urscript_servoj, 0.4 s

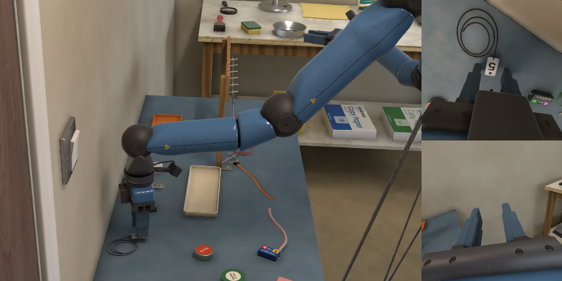R joints 37 9 85 82 -48 98, 629 -422 1009, 98 19 -6, 19 -98 0, 36. L joints 43 35 51 0 -86 11, 480 593 829, 0 -1 -100, 81 -58 0, 36. Torso joints 724. Base. Camera -421 1575 1737, 52 -72 -45, -80 -60 4
servoj([0.6451, 0.1602, 1.4803, 1.4347, -0.8446, 1.7135]) # right
rq_move(159) # right
servoj([0.7580, 0.6076, 0.8936, 0.0026, -1.5090, 0.1915]) # left
rq_move(158) # left
set_torso([0.724])
set_base([0.000, 0.000, 0.0000])

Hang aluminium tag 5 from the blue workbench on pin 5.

servoj([0.6443, 0.1602, 1.4805, 1.4342, -0.8438, 1.7137]) # right
servoj([0.7594, 0.6268, 0.8009, 0.0027, -1.4327, 0.1891]) # left
set_base([0.000, 0.000, -0.0003])
